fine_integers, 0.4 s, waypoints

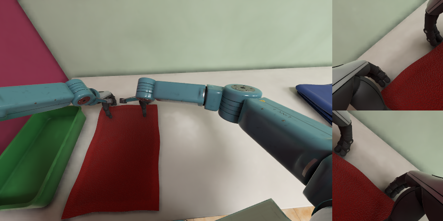R 628 -45 816, 1 9 -100, 98 -21 -1, 69, tips 15 4 125, 21 89 126, 4 89 125. L 664 112 816, -3 -8 -100, -98 20 1, 70, tips 15 -4 124, 21 -89 126, 4 -89 125. Base. Head -16 48. Camera 170 -22 1293, 64 -18 -74, -28 -96 0
62843,-4478,81609,-23927,-19299,-981,6937,1499,423,12456,2139,8858,12594,399,8863,12506,66395,11186,81577,19342,-23783,674,6964,1508,-430,12429,2148,-8879,12550,416,-8908,12472,0,0,0,-2802,8389

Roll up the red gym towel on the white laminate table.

62595,-4402,81329,-23887,-19290,-932,5238,1599,1921,12456,2040,8105,12596,391,8297,12527,66056,11146,81295,19287,-23753,610,5151,1599,-1949,12427,2048,-7969,12550,434,-8416,12500,-10,-18,0,-2806,8390
